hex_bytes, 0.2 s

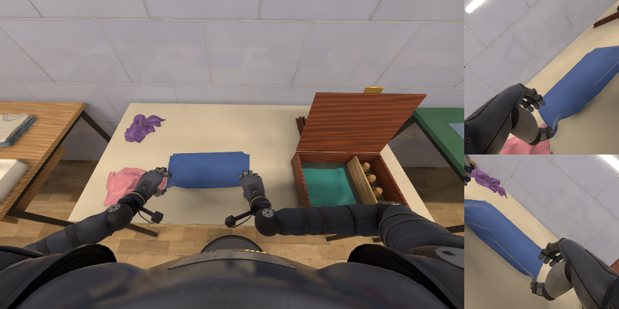R 48 626 250, -7 93 36, -21 -37 91, 45, tips 15 17 124, 21 77 125, 4 77 125, -13 77 122, -28 79 110. L -268 626 263, 8 93 36, -23 37 -90, 44, tips 15 -17 124, 21 -76 126, 4 -77 126, -13 -77 122, -27 -79 110. Base. Head 0 57. Camera 709, 0 84 54, 100 0 0

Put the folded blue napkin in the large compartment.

80481D7D682781E7BA8818008008008008008008008008008008008008008008007FB7D17DB7D381D849890800800800800800800800800800800800800800800800800800800800800
